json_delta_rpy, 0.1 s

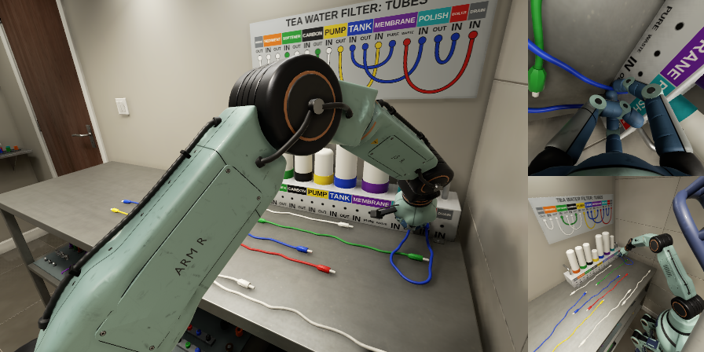R 645 -262 47, 59 1 -81, 81 2 59, 15, tips 0 29 102, 9 -2 143, -8 -3 142. Base. Camera -52 -248 430, 80 49 -35, 50 -86 -6

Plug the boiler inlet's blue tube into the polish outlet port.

{"arm": {"grip": 0.19, "index": {"index_x": 3.5, "index_y": 1.0, "index_z": -0.5}, "middle": {"middle_x": -2.2, "middle_y": 1.1, "middle_z": -1.6}}}
